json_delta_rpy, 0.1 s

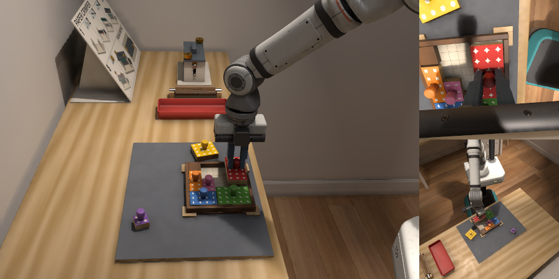R 546 -127 65, 0 0 -100, -95 -32 0, 16. Camera 428 635 639, 20 -81 -55, -96 -26 4

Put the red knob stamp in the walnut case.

{"arm": {"position": {"x": 0.3, "y": -0.1, "z": -3.4}, "grip": 0.00}}
